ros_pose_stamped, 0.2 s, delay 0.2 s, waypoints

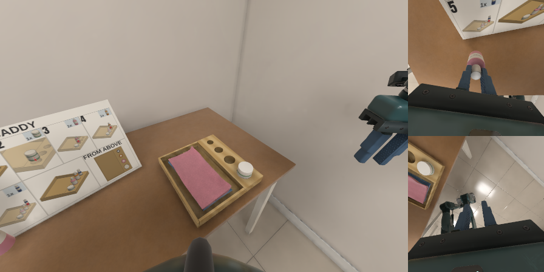R 321 -352 284, 0 1 -100, -18 -98 -1, 26. L 252 500 158, 0 1 -100, 32 -95 -1, 21. Base. Camera 116 -2 502, 79 -2 -61, -2 -100 0
right_pose: {position: {x: 0.3212, y: -0.3517, z: 0.2837}, orientation: {x: -0.996, y: 0.088, z: -0.001, w: 0.003}}
right_gripper: {position: 0.0260}
left_pose: {position: {x: 0.2523, y: 0.5001, z: 0.1582}, orientation: {x: -0.986, y: -0.164, z: -0.001, w: 0.003}}
left_gripper: {position: 0.0211}
base: {forward: 0.0000, left: 0.0000, turn_left: 0.000}

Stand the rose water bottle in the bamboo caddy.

right_pose: {position: {x: 0.3212, y: -0.3516, z: 0.2844}, orientation: {x: -0.996, y: 0.088, z: -0.001, w: 0.004}}
left_pose: {position: {x: 0.2899, y: 0.4136, z: 0.1568}, orientation: {x: -0.987, y: -0.161, z: -0.003, w: -0.001}}
left_gripper: {position: 0.0127}
base: {forward: 0.0001, left: -0.0001, turn_left: 0.000}
